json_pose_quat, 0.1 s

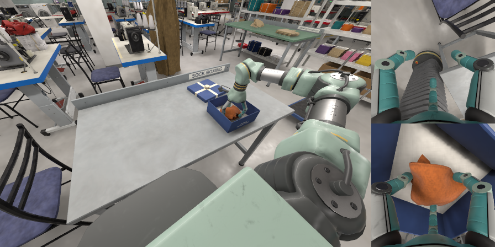R 396 -553 34, 0 0 -100, -10 -99 0, 90, tips 0 -55 147, 46 26 147, -45 26 147. L 402 475 209, 0 0 -100, 100 -2 0, 82, tips 0 49 146, 42 -25 146, -43 -25 146. Base. Head -33 47. Camera 91 -44 508, 57 -37 -73, -54 -84 0
{"right": {"position": [0.396, -0.553, 0.034], "rotation": [0.002, -0.999, 0.051, 0.002], "gripper": 0.090, "thumb": [0.000, -0.055, 0.147], "index": [0.046, 0.026, 0.147], "middle": [-0.045, 0.026, 0.147]}, "left": {"position": [0.402, 0.475, 0.209], "rotation": [0.002, -0.712, -0.702, 0.000], "gripper": 0.082, "thumb": [0.000, 0.049, 0.146], "index": [0.042, -0.025, 0.146], "middle": [-0.043, -0.025, 0.146]}, "base": [0.000, 0.000, 0.000], "head": [-0.575, 0.820]}

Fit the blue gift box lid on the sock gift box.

{"right": {"position": [0.396, -0.553, 0.036], "gripper": 0.103, "thumb": [0.000, -0.059, 0.146], "index": [0.051, 0.029, 0.146], "middle": [-0.051, 0.029, 0.146]}, "left": {"position": [0.402, 0.476, 0.209], "rotation": [0.001, -0.712, -0.702, 0.000], "gripper": 0.083, "thumb": [0.000, 0.050, 0.146]}}
